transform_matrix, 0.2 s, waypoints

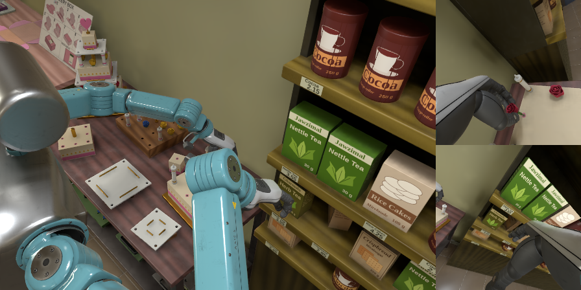R 449 -330 397, 0 0 -100, 98 -18 0, 96, tips 15 -12 123, 21 106 124, 4 106 125. L 642 25 137, -1 0 -100, -83 56 1, 17, tips 15 -30 124, 24 -62 125, 6 -62 125. Base. Camera 112 -629 1007, 45 58 -68, 81 -59 3
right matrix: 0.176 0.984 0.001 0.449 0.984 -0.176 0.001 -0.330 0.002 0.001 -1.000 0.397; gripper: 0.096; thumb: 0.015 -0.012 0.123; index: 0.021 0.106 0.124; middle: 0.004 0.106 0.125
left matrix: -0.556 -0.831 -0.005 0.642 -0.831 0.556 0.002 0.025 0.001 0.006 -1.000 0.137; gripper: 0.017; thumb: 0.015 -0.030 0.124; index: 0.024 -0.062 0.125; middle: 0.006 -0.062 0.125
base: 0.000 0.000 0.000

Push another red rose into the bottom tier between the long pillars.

left matrix: -0.556 -0.831 -0.023 0.642 -0.831 0.556 0.020 0.024 -0.004 0.030 -1.000 0.129; gripper: 0.002; thumb: 0.017 -0.052 0.116; index: 0.022 -0.051 0.121; middle: 0.006 -0.052 0.121
